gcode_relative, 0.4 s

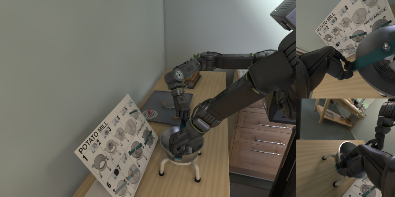R 451 125 995, 0 0 -100, -56 83 0, 14, tips 13 20 105, 13 56 106, 5 36 62, -8 33 56, -18 33 50. L 437 339 994, 0 0 -100, -96 -28 0, 17, tips 13 -17 104, 13 -57 106, 5 -37 62, -8 -34 55, -18 -33 50. Base. Camera 339 841 1498, 33 -82 -47, -94 -33 -7

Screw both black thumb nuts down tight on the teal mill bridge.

T1 G91 G1 X0.2 Y0.2 Z0.4 A0.1 B-0.3 C-41.5 S0.0
T1 M100 (thumb) 1.7 13.5 -4.2
T1 M100 (index) 1.8 -12.2 -4.2
T1 M100 (middle) 0.2 0.2 -5.2
T1 M100 (ring) 0.0 0.0 -3.2
T1 M100 (little) 0.2 0.0 -2.6
T2 G91 G1 X0.7 Y-0.7 Z0.4 A-0.2 B-0.4 C-41.2 S0.0
T2 M100 (thumb) 0.9 -15.0 -3.1
T2 M100 (index) 2.0 11.5 -4.8
T2 M100 (middle) 0.1 0.1 -3.2
T2 M100 (ring) 0.0 -0.1 -2.6
T2 M100 (little) -0.2 0.0 -1.6
